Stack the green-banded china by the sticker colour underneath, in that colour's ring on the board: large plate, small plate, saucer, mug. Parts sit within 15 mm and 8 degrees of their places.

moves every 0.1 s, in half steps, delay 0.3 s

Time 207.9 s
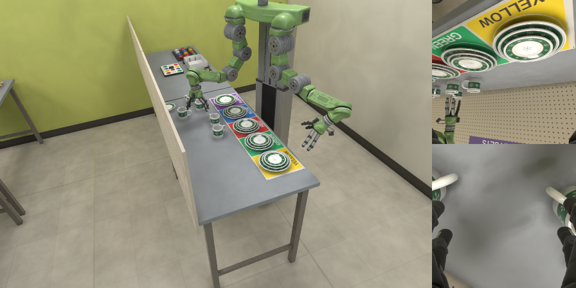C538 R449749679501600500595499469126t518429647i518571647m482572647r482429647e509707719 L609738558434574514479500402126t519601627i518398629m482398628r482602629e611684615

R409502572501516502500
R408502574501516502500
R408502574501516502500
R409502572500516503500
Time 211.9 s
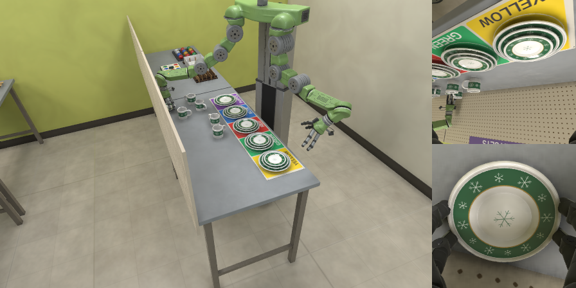C538 R387772728500600500567500425107t518438646i518561646m482561646r482439646e463694728 L608738558435574514479500402126t519601627i518398629m482398628r482602629e611684615

hold
Rm500485502
hold
hold
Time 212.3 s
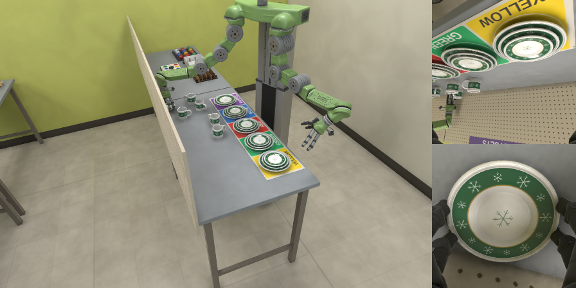C538 R387772728500600500567500425106t519437648i518559648m482559647r482438647e463694728 L608738558435574514479500402126t519601627i518398629m482398628r482602629e611684615

R501488502
R501478502
R501464502
R504452502
R506438501499498498500
R511428502498496497500
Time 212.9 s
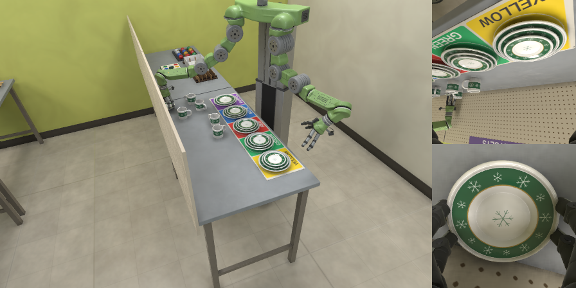C538 R387769728500600500567500425106t519437648i518559648m482559647r482438647e463694728 L608738558435574514479500402126t519601627i518398629m482398628r482602629e611684615

R528420505493490493500
R547420508489484488500
R563436509487478485500
R570456509483474483500
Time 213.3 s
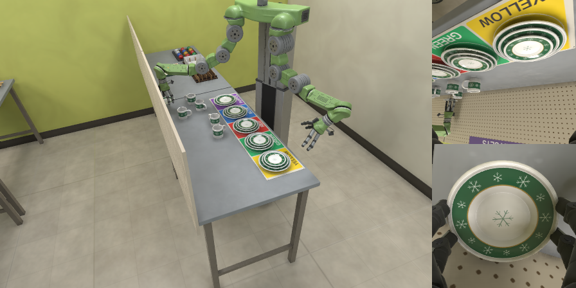C538 R389755728501600499568498427106t519437648i518559648m482559647r482438647e465694729 L608738558435574514479500402126t519601627i518398629m482398628r482602629e611684615

R573474509480472482500
R573484509480474482500
R573490509480474482500
R573490509478474484500
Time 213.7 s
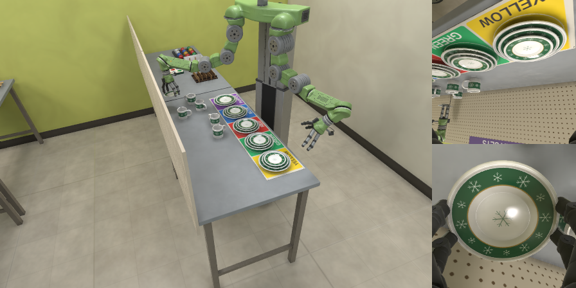C538 R405742730513598487580482443106t519437648i518559648m482559647r482438647e472692732 L609738558435574514479500402126t519601627i518398629m482398628r482602629e611684615

R570490509478474486500
R561492510482478488500
R539494506489488491500
hold
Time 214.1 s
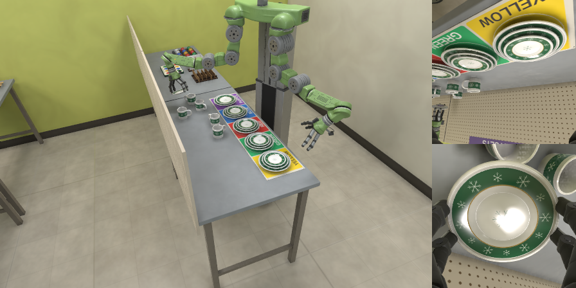C538 R418740731525594478586468460106t519437648i518559648m482559647r482438647e478688734 L608738558435574514479500402126t519601627i518398629m482398628r482602629e611684615

hold
hold
hold
hold
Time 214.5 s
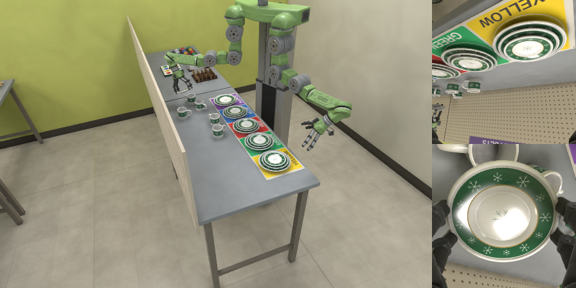C538 R425739731531591473587462469106t519437648i518559648m482559647r482438647e481684736 L609738558435574514479500402126t519601627i518398629m482398628r482602629e611684615

B500502499
B500510496
B500521491
B501532486
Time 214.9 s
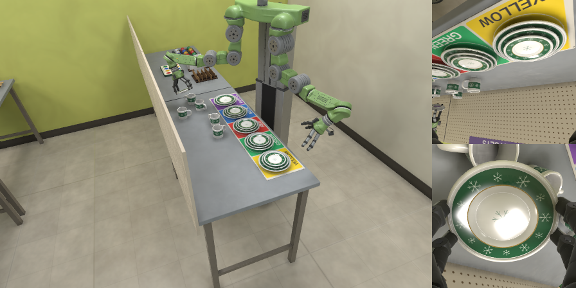C538 R425739731531591473587461469106t519437648i518559648m482559647r482438647e481684736 L608738558435574514479500402126t519601627i518398629m482398628r482602629e611684615

B502542482
B502550480
B502555478
B502557476
